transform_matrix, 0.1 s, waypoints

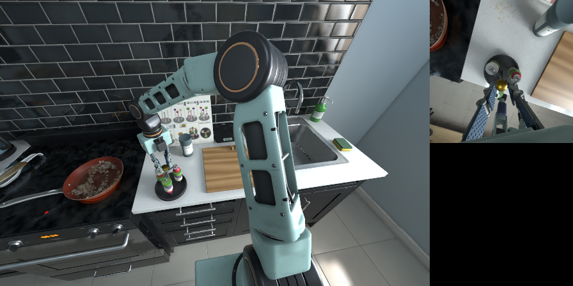R 444 278 166, 0 1 -100, 59 -81 0, 28. Base. Camera 1 122 671, 74 -11 -67, -14 -99 0
matrix: 0.809 0.588 0.002 0.444 0.587 -0.809 0.008 0.278 0.006 -0.005 -1.000 0.166; gripper: 0.028
base: 0.000 0.000 0.000

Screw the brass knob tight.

matrix: 0.993 0.122 0.006 0.445 0.122 -0.993 0.006 0.278 0.006 -0.005 -1.000 0.164; gripper: 0.016
base: 0.000 0.001 0.000
